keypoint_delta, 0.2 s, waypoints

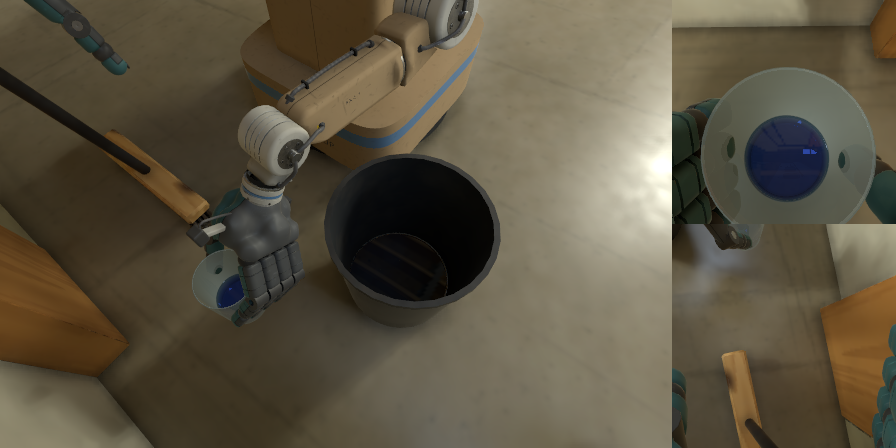R -433 337 427, 7 91 -40, -77 -20 -60, 156, tips 0 -96 181, 43 93 184, 14 93 184, -14 93 184, -43 93 184. L -205 597 213, -37 82 -44, -77 0 63, 84, tips 0 59 180, 43 -51 183, 14 -51 183, -14 -51 183, -43 -51 183. Camera 833, -6 88 47, 100 7 0

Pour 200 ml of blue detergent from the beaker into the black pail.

R500500500500500500500501499i500500500m500500500r500500500l500500500 L495553500511498487489498507t500478498i500509499m500510499r500509499l500509499
